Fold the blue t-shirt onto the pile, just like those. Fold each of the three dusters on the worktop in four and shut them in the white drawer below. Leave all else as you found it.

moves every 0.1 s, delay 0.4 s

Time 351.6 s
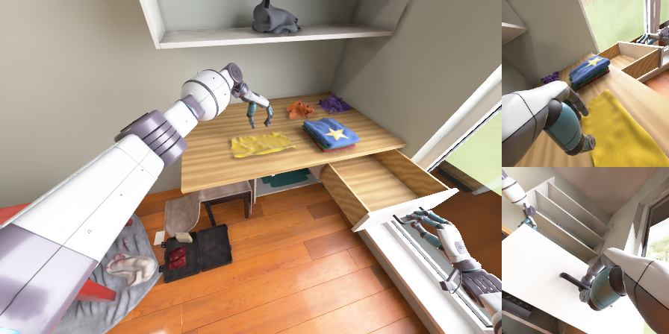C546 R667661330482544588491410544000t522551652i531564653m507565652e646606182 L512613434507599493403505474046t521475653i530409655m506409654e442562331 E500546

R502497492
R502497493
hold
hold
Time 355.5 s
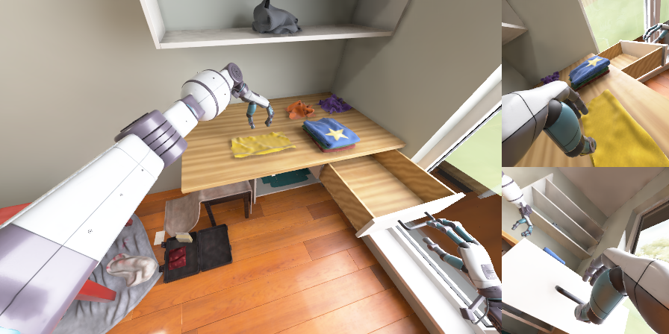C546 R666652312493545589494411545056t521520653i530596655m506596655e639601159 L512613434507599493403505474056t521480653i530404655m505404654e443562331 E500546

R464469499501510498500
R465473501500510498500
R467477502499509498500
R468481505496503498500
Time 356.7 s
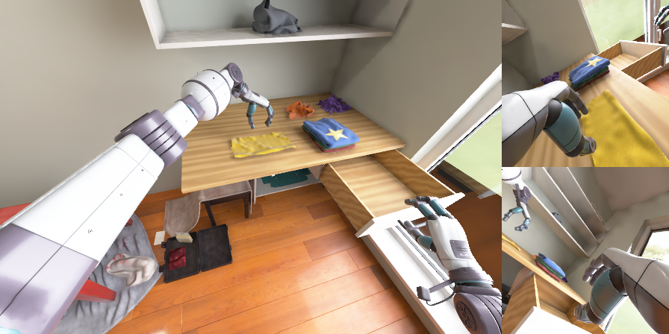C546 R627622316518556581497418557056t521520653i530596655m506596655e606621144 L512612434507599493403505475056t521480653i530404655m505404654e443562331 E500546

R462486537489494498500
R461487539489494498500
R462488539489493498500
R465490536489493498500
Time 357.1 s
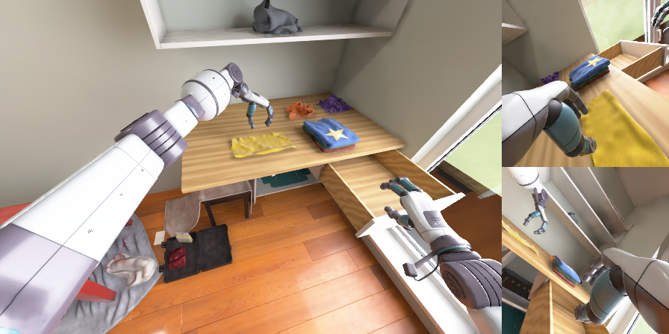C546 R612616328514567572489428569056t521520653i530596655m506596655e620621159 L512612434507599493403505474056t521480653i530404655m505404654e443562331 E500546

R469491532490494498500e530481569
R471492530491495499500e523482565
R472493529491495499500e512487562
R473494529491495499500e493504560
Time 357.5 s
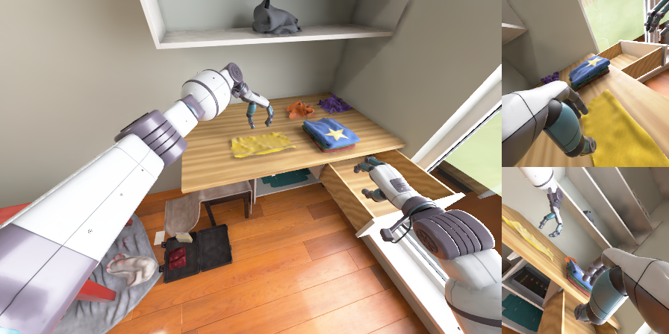C546 R596611343511578562480441578056t521520653i530596655m506596655e634622188 L512612434507600493403505474056t521480653i530404655m505404654e443562331 E500546

R472495529490494499500e478516561
R468496530489493499500e477512564
R476496523492495499500
hold
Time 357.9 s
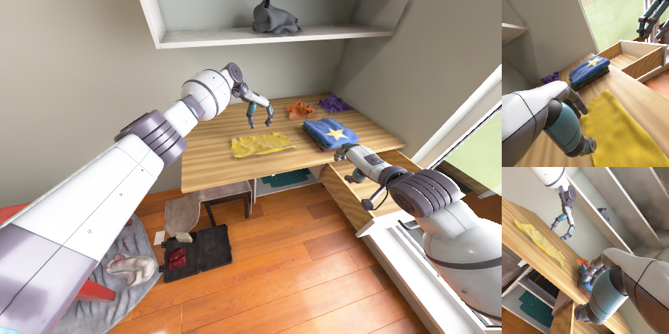C546 R584609356509585551473453584056t521520653i530596655m506596655e643616215 L512612434507599493403505475056t521480653i530404655m505404654e443562331 E500546

R499500500
R500499498
hold
hold
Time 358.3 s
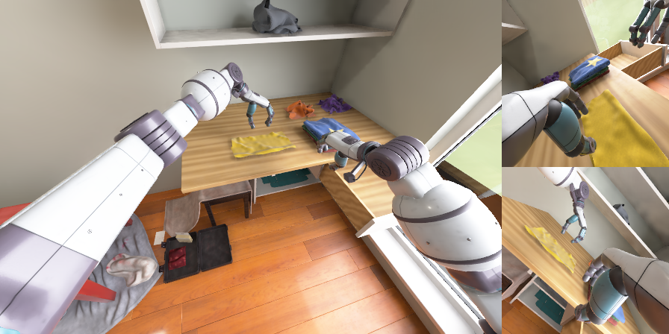C546 R573607367508592539466466587056t521520653i530596655m506596655e636619239 L512612434507599493403505475056t521480653i530404655m505404654e443561331 E500546

L499502501
R499501501 L499501501
L499500500
R500500500
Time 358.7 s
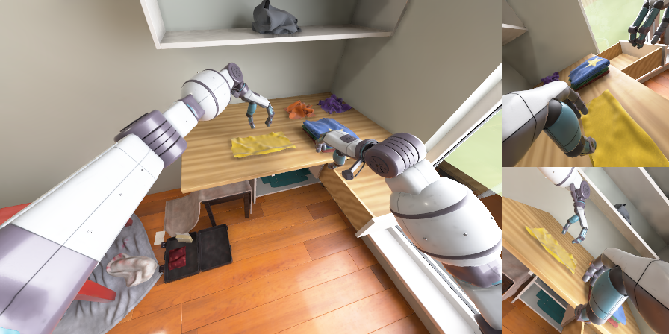C546 R572607367508592539466466587056t521520653i530596655m506596655e636619241 L512612434507600493403505475056t521480653i530404655m505404654e443562332 E500546

hold
hold
R489499509497494498500 L501500500
R478499518494488497500
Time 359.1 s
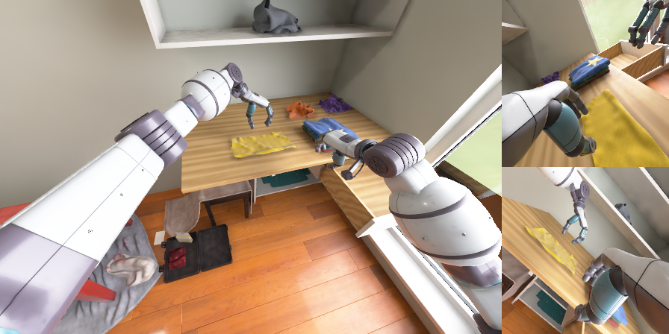C546 R572607367508592539466466587056t521520653i530596655m506596655e636619241 L512613434507599493403505474056t521480653i530404655m505404654e443562331 E500546

R473498524494485497500
R472500524495484498500
R472500523496484499500
R472500523496484499500 L501499499
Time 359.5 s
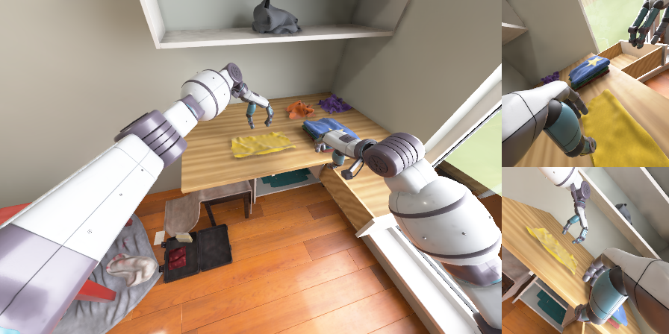C546 R571607368507592538463467587056t521520653i530596655m506596655e636619243 L512612434507599493403505474056t521480653i530404655m505404654e443562332 E500546

R472501523496483499500
R472501523497483499500
R473501523497484499500
R473501522497484499500
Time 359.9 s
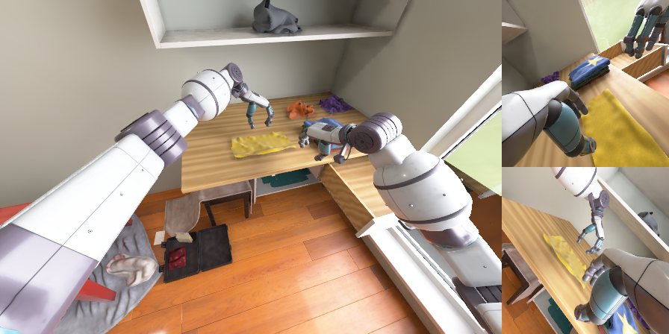C546 R559607378504595532443476579056t521520653i530596655m506596655e633614259 L512613434507599493403505474056t521480653i530404655m505404654e443562331 E500546

R474501521496484498500
R475503520496485498500
R476503520497485499500
R477503519497485499500
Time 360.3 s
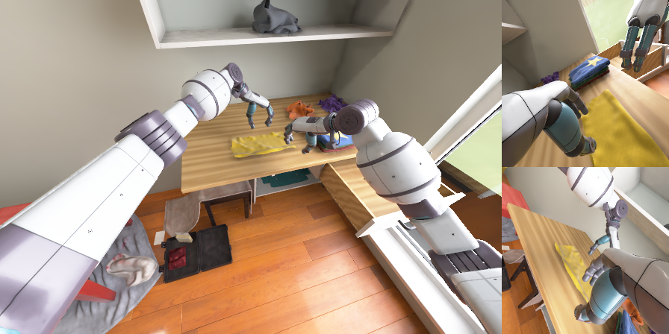C546 R548608387499596527426481564056t521520653i530596655m506596655e626610274 L512613434507599493403505475056t521480653i530404655m505404654e443562331 E500546

R479502518497485498500
R480503517497485498500 L500500500
R481503516497486498500 L500503500501500500500
R482504514497486498500 L500505500
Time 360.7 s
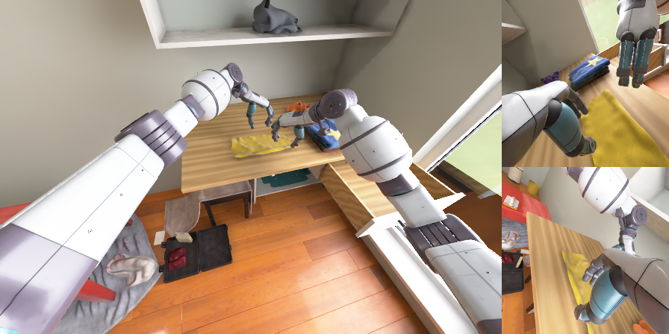C546 R537609396496598521413487547056t521520653i530596655m506596655e616606288 L512613434507599493403505475056t521480653i530404655m505404654e443562331 E500546

R483504513497487498500 L500508500
R485505512496487498500 L500508500501500501500
R487504511497487498500 L500509500
R488504510497487499500 L500509500
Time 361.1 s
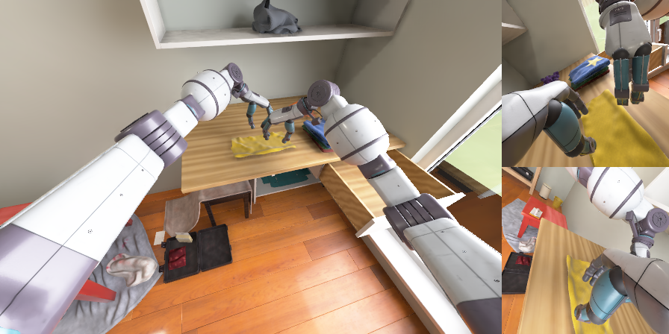C546 R529610403495599515404491527056t521520653i530596655m506596655e606601300 L512613434507600494403505475056t521480653i530404655m505404654e443562331 E500546

R490505508497488499500 L500510500
R492505507497488498500 L500511500501500501500
R493505506498488498500 L500512500
R494505505498488498500 L500512500
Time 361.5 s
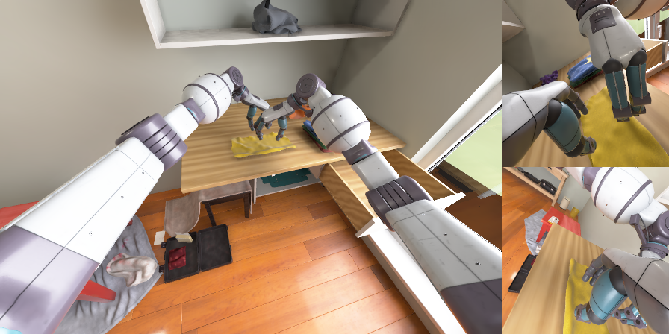C546 R523612407495599509401494509056t521520653i530596655m506596655e596595309 L512616434506600495403505475056t521480653i530404655m505404654e442564331 E500546

R496506503497489498500 L500512500501500500500
R497506502497490498500 L501511500
R498508501498492498500 L501510500501500501500
R499510501499495499500 L501509500e500501499
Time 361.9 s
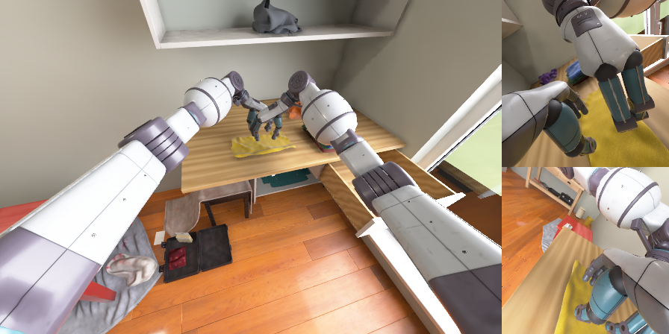C546 R519614410495600504401496491056t521520653i530596655m506596655e587589316 L512621434505600495403504475056t521480653i530404655m505404654e443566330 E500546

R500517501 L500509499501500501500e498502500
R501525500500499500500 L499509500e498503499
R500529500 L500508500e500503499
R500528500 L500507500
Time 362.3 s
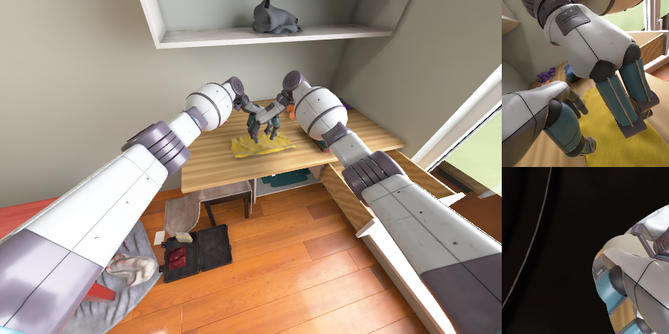C546 R518617411497600500403497476056t521520653i530596655m506596655e580584320 L512626434505600496403504475056t521480653i530404655m505404654e444568330 E500546

R500517500 L501504500
hold
hold
hold
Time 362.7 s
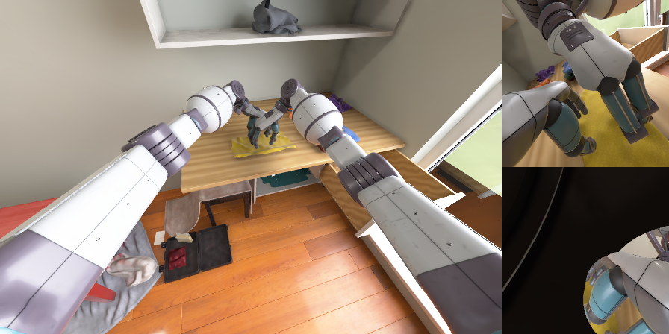C546 R518626411497600499403497474056t521520653i530596655m506596655e578586319 L512629434504600497403503475056t521480653i530404655m505404654e443569330 E500546

hold
hold
L500500500
R500500499 L500499499
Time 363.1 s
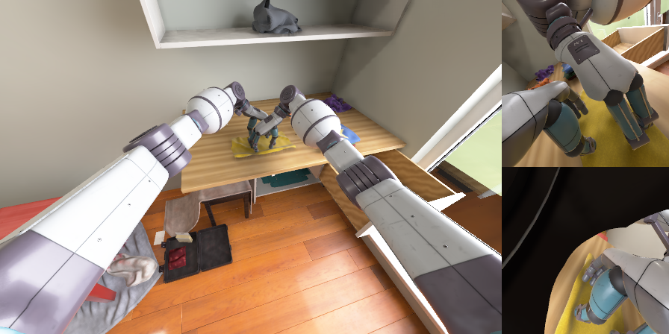C546 R518630411497600499403497474056t521520653i530596655m506596655e577588319 L512630434504600497403503475056t521480653i530404655m505404654e444569330 E500546

hold
hold
hold
R501500501 L501501500
R503502501 L501504500
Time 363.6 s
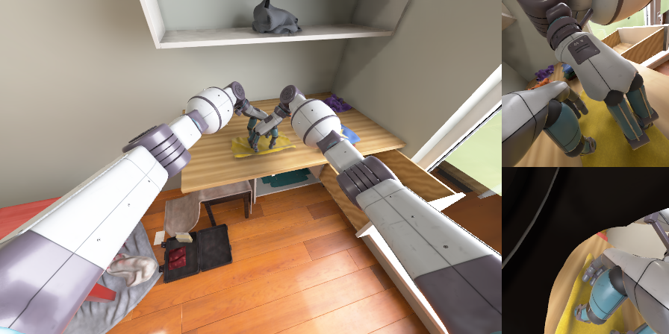C546 R518630411497600499403497474056t521520653i530596655m506596655e577588319 L512630434504600497403503475056t521480653i530404655m505404654e444569330 E500546

R505505501 L501507500
R504506501 L500507500
R502505501 L500505500
L500505500
R500505500 L500505501
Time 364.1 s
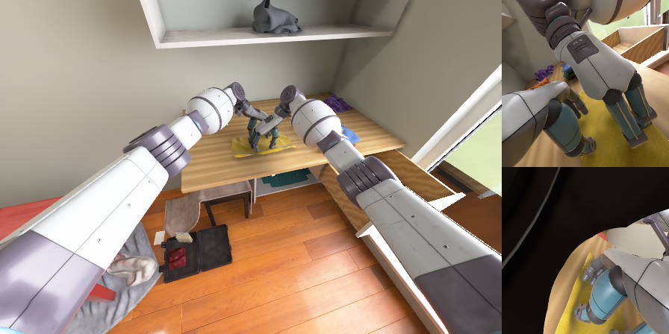C546 R519631411497600499403497474056t521520653i530596655m506596655e577588319 L512631434504600497403503475056t521480653i530404655m505404654e444569330 E500546

Rt501498500
Lt502501500
L499506500
Rt501498501
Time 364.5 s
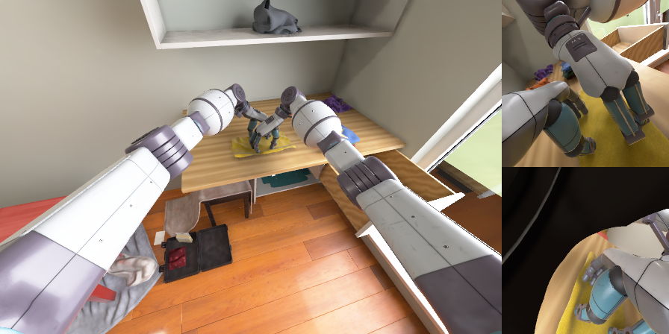C546 R520631412498600500403498474055t521521653i530596655m506596655e578588319 L513632434504600497403503475056t520480653i530404655m505404654e445570330 E500546

R501505501 L499505501
Rt501497501
hold
Rt502496500
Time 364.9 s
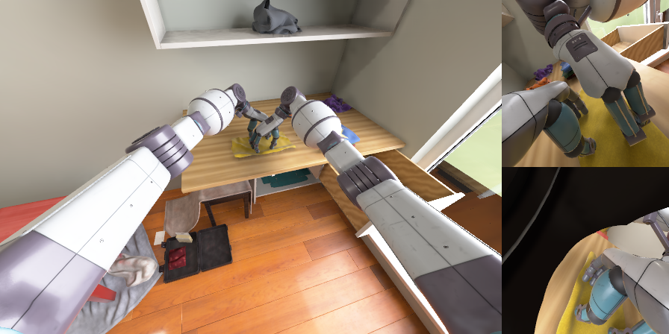C546 R520631412498600500403498474055t521521653i530596655m506596655e578588319 L513632434503600498403503475056t521480653i530404655m505404654e445570330 E500546

Rt501500500i500497500m500498500 Lt501499500i500503499m500502500
Rt501504500i500494500m500495500 Lt501495500i500506499m500505500
R500505500t500504500i500494500m500495500 L500506500i500505500
Rt500504500i500494500m500495500 Li500504500m500505500
Rt501504500i500493500m500495500 Li500504500m500505500
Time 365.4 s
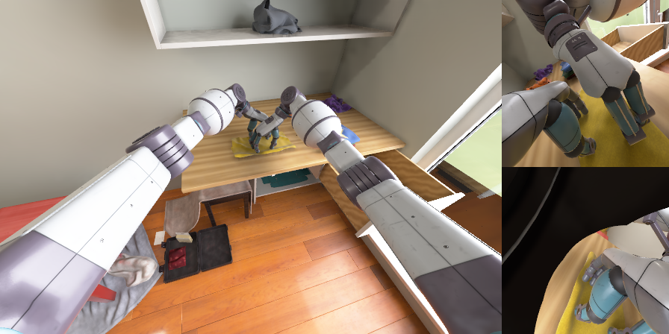C546 R520631412498600500403498474055t521521653i530596655m506596655e578588319 L513632434503600498403503475056t521480653i530404655m505404654e446570330 E500546

R500505501t501505500i500493500m500495500 L500505501t501495500i500505500m500505500
Rt501505500i500493500m500495500 Lm500505500
Rt501505500i500493500m500495500 Lt501495500i500504500m500505500
Rt501506500i500493500m500495500 L500506501t501495500i500504500m500505500
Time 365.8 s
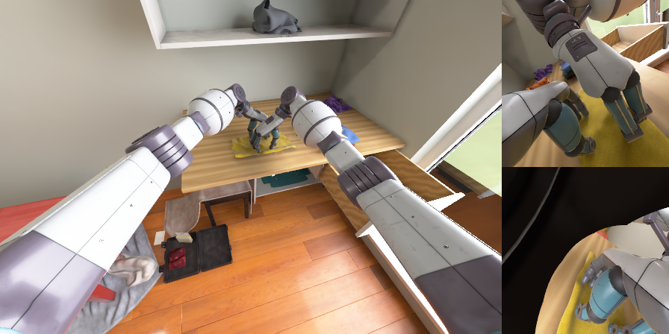C546 R520631412498600500403498474046t520522653i530588655m506590655e578588319 L512632434503600497403502475048t521479653i530410654m506410654e445570330 E500546

Rt501506500i500493499m500495500 Lt500495500i500504500m500505500
Rt501506500i500492499m500495500 Lt500494500i500504500m500505500
Rt501507500i500493500m500495500 Lt500494500i500504500m500505500
Rt501507500i500495500m500495500 L500505501t501494500i500504500m500505500
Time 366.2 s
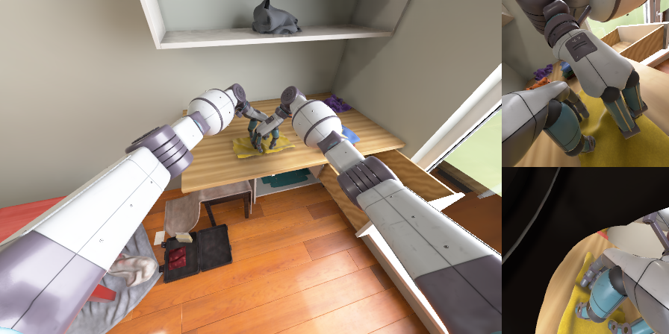C546 R520631412498600500403498474036t521525653i530579655m506583655e578588319 L513632434503600497403502475040t521476653i529416654m506416654e445570330 E500546

Rt501508500i500494500m500495500 Lt501499500i500504500m500505500
R499506501499500500500t501508500i500494500m500495500 L500506501i500505500m500506500
Rt501508500i500494500m500495500 Li500505500m500506500
R499505500t500503499i500493499m500495500 Li500505500m500506500
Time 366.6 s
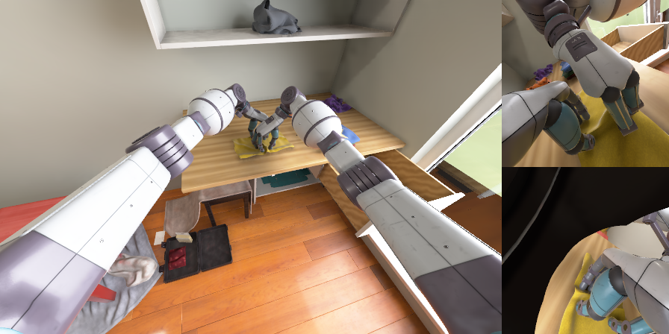C546 R520631412498600500403498474024t521529654i530571655m506577655e578588319 L513632434503600497403502475032t521473653i529421654m506421655e445570330 E500546

R500505500m500494500 Li500505500m500506500
Rm500494500 Li500505500m500506500
Rt501501500m500494500 Li500505500m500506499
R500505500m500494500 Li500505500m500506499
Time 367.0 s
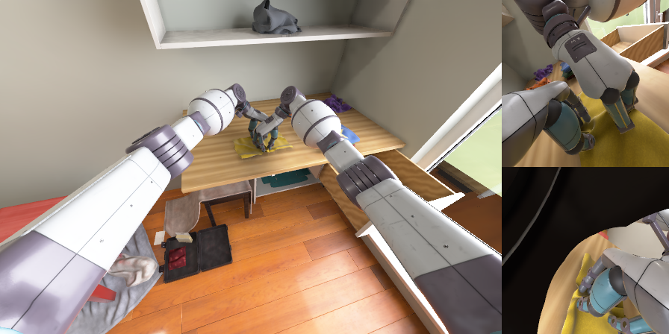C546 R520631412499600500403499474012t521536654i530565655m506571655e577588319 L513632434503600498403503475025t521473653i529427655m506428655e445570330 E500546

Rt502513497i499493497m500497498 Lt500499500i500506500m500506500
R501506501t503525493i499487494m501494496 Li500506500
Rt504532489i499482492m501492495 Lt501489499i500505498m501503499
Lt502477496i500510496m501505497
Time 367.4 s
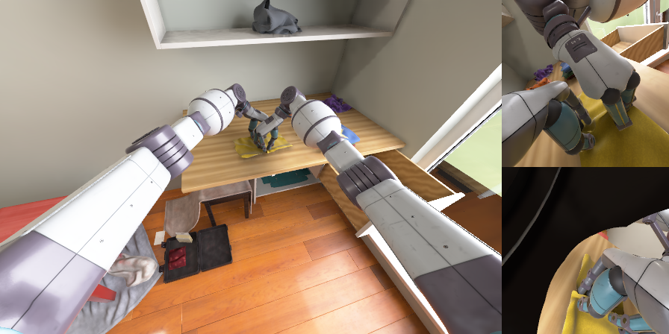C546 R519631412498600500403498474007t521535653i530560654m506564655e577588319 L513632434504600498403503475019t521473653i529433655m505435655e445570330 E500546

R501505500m500492496 L498505501t502468491i499515493m501509495
Rt504529489m500492496 Lt502472491i499516493m501509495
L499505501t503474491i500517492
R500506501 Lt503474491
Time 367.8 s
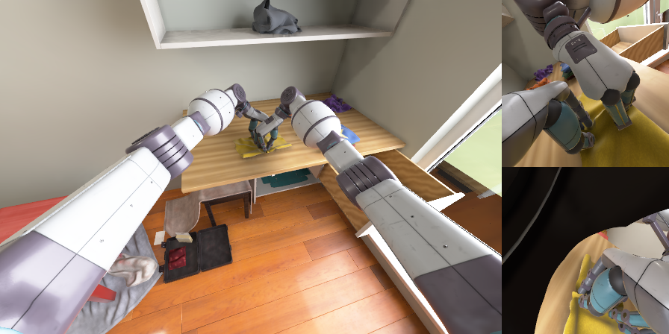C546 R519632412498600500403498474000t521541653i529558653m506561653e577588319 L513632434504600498403503475008t522468653i529440653m506439654e445570330 E500546

Rt504530489 L500505501t502473491i499517492
Lt502473491
R500505500 L500506502
Lt502472490
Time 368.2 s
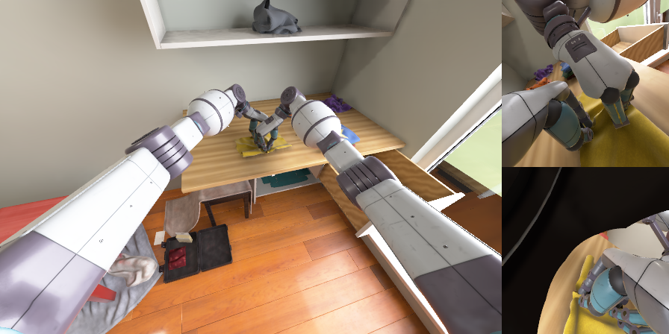C546 R519632412498600500403498474000t520541653i528558653m505560653e577588319 L513632434504600498403503475000t522461652i530442653m507442653e445570330 E500546

hold
R500506501 L500505501
hold
R500506500
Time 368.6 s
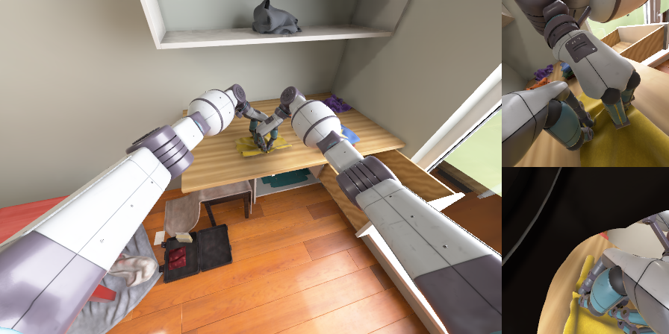C546 R519632412498600500403498474000t520541653i528558653m505560653e577588319 L513632434504600497403503475000t523461652i531442653m507442653e445570330 E500546

hold
R499505500 L500506501
hold
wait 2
R499506500 L500505501
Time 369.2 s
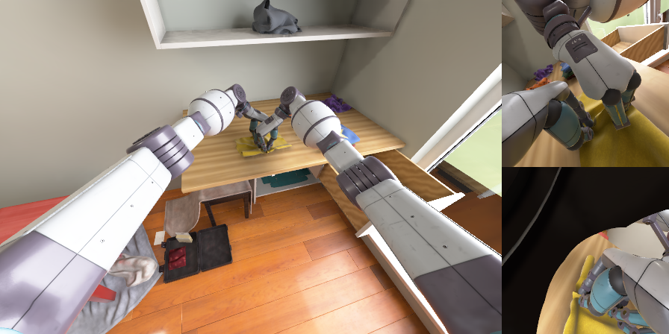C546 R519632412498600500403498474000t520541653i528558653m505560653e577588319 L513632434504600497403503475000t523461652i531442653m507442653e446570330 E500546

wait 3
R499505500 L500506502
hold
hold
L499505501
hold
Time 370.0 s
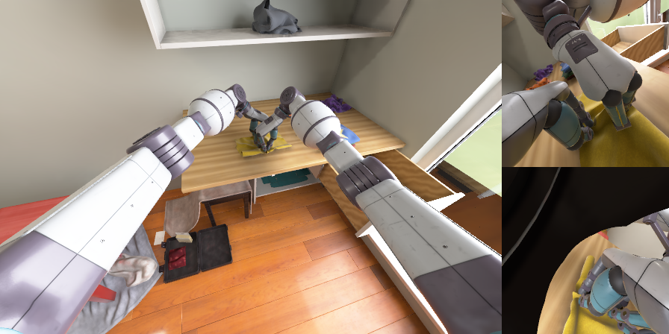C546 R519632412498600500403498474000t520541653i528558653m505560653e577588319 L513632434504600497403503475000t523461652i531442653m507442653e446570330 E500546

hold
R500502500 L499502501
R499498500 L499499501
R499494500 L499495501
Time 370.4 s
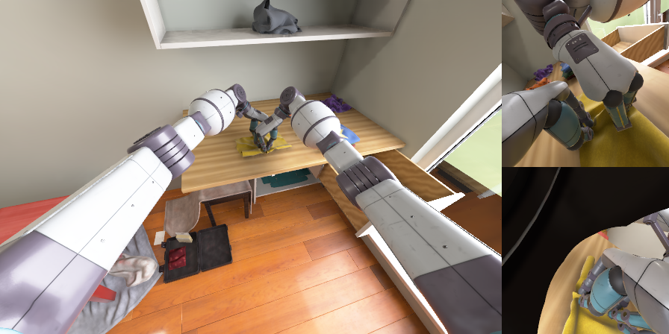C546 R519632412498600500403498474000t520541653i528558653m505560653e577588319 L513632434504600497403503475000t523460652i531442653m507442653e446570330 E500546

R499491500m501493497 L500491500
R500488499 L500487500
R500486498 L500485499
R500484498 L500484499
R499483499 L500484499
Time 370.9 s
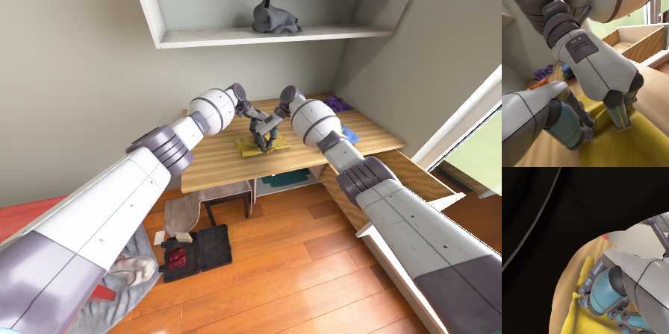C546 R519630411498600499403498474000t520541653i528558653m505559653e577588319 L513631434504600497403503475000t523460652i531442654m507443653e445570329 E500546

R500482499 L500482499
R500481499 L500480499
R501480497 L501479497
R501479496m501494497 L502478496500500500500
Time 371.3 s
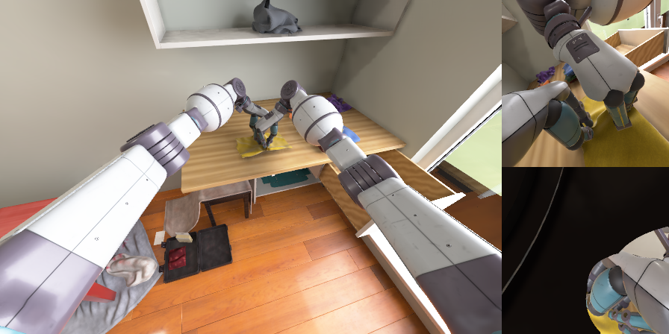C546 R519625411498600499403498474000t520541653i528558653m505558653e578587319 L513625434504600497403503475000t523460652i531441654m507443652e443568330 E500546

R502478494 L502478494e488491501
R502477493 L502477493
R503478491 L502477491
R503478490 L503477490500500500500
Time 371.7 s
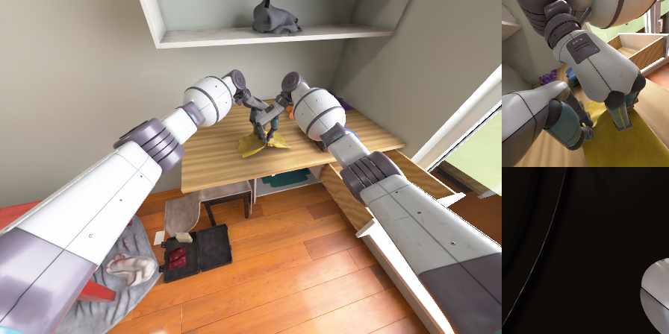C546 R518617410498600499403498474000t520541653i528558653m505558653e579585320 L513617433504600497403503475000t523460652i531441654m507443652e440566330 E500546

R503478490 L503477490
R503478489 L504478489
R503479489e511496498 L504479489
R503480489 L503480490
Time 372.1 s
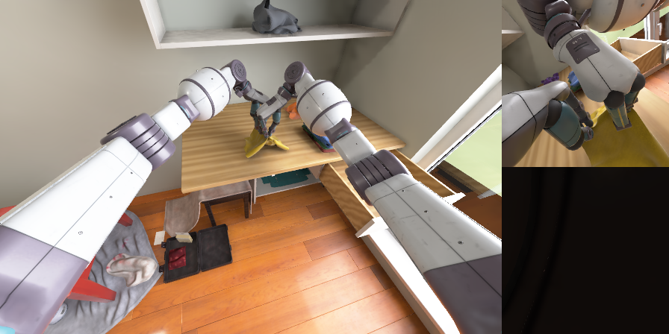C546 R519608407498600500403498474000t520541653i528558653m505557653e582583320 L514608430504600498403503475000t523460652i531441654m507443652e434563331 E500546

R503482491 L503482491
R502485492 L503485492
R501491495 L502490495
hold
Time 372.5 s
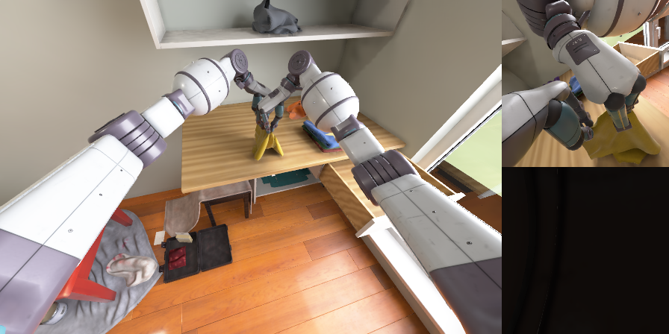C546 R520598403498600500403498474000t520541653i528558653m505557653e586582319 L516599426504600498403503475000t523460652i531441654m507443652e430561330 E500546

hold
hold
hold
hold
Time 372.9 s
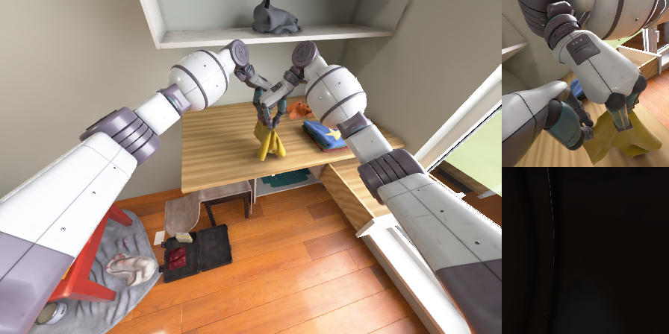C546 R521592399498600500403498474000t520542653i528558653m505557652e589581318 L517592422504600498403503475000t523460652i531441654m507443652e427559330 E500546

R500498500t504528490i500485493m501496497
R501497500t503514496i501500499m500508501
R501496499t501493500i501519503m500520502 L499500500
R501496499t501480501i500533501m500531502 L499499500
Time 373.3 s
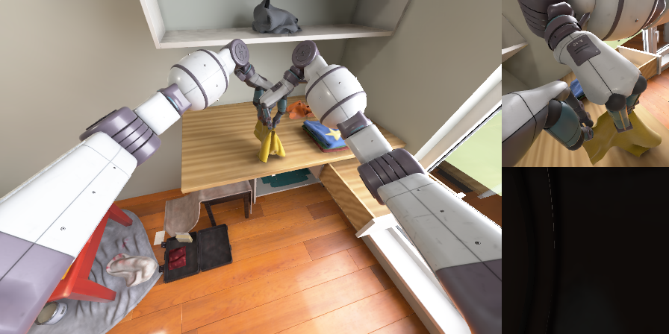C546 R521592399498600499403498474000t520542653i528558653m505557652e589581318 L517592422504600498403503475000t523460652i531441654m507443652e427559330 E500546

R501496499t501476501i500529500m501523501 L499499500
R501496498t500486501m501516501 L498498500
R502497497m500507500 L498498499
R502497497m500504500 L497497499
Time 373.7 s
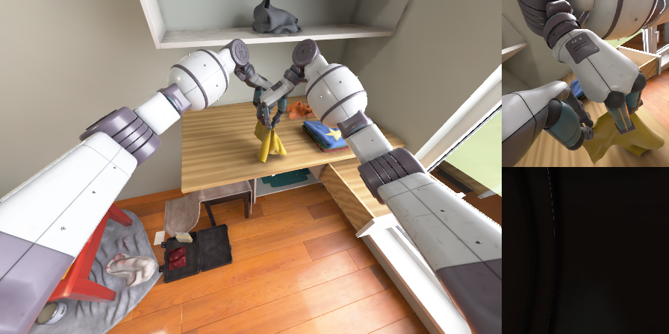C546 R522591399498600499403498474000t521544652i530564655m505566653e589581318 L517592422504600498403503475000t523460652i531441654m507443652e427559330 E500546

R505498496500503501500 L496496498502498499500
R509499495500506503500 L493494497503496498500e480501496
R518500494499509504500 L488489492504495497500
R526501493499511504500 L484482488505495497500
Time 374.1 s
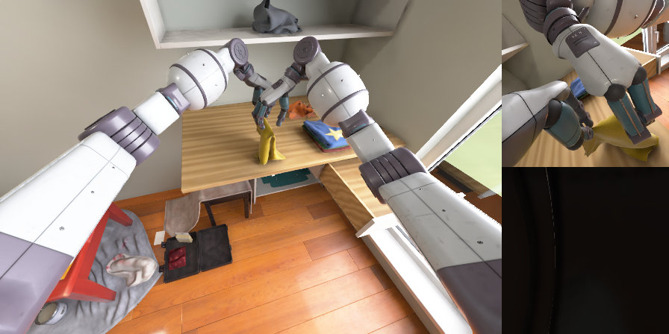C546 R522590398498600499403498474050t522522653i530593655m506592655e589580318 L516592422504600498403503475000t523460652i531441654m507443652e426559330 E500546

R535500493499512504500 L480478484505494497500
R539501493500512504500 L479474483505494496500
R540500494500512504500 L480472483505494496500
R538501495499512504500 L483473484505494497500e467496487
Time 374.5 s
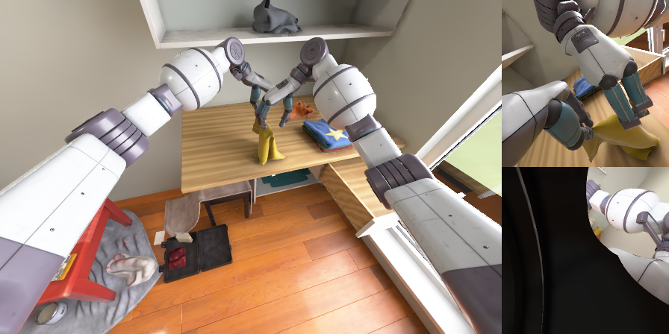C546 R526589396495600499402495482051t522522654i530593655m506593655e594584315 L514589421506600502405506471000t523460652i531441654m507443652e419560328 E500546

R534501496499512504500 L488473487505493497500e473491490
R530503496500513504500 L491473490505493497500
R525504497500513503500 L495474491504494497500
R522507498500512502500 L496475493504494497500
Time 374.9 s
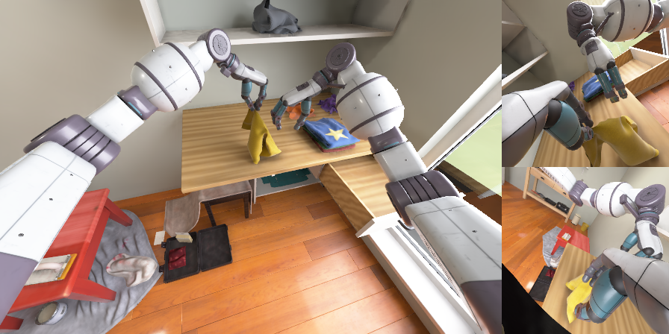C546 R541589393490599501401490499051t522522654i530593655m506593655e607589306 L505579414510599511408513463000t523460652i531441654m507443652e402560323 E500546

R520509498501511502500 L498474494505493497500
R519510498501511502500 L497475495505493497500
R517510499500511502500e516508480 L498475495504494497500
R515510499500510502500 L499477495503495498500
